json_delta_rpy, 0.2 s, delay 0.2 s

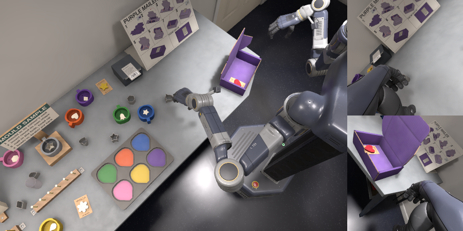R 350 -334 121, 0 0 -100, 77 64 0, 63, tips 15 8 124, 21 86 125, 4 86 125, -12 87 121, -28 89 109. L 481 281 98, 0 1 -100, -96 28 0, 45, tips 15 -17 124, 21 -77 126, 4 -77 126, -13 -77 122, -28 -80 109. Base. Camera 181 733 1183, 26 -31 -92, -76 -65 1

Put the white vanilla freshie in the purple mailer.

{"right": {"position": {"x": 0.0, "y": 0.5, "z": 0.2}}, "left": {"position": {"x": 0.3, "y": 0.5, "z": -0.1}}, "base": {"forward": 0.0, "left": 27.8, "turn_left": -0.3}}
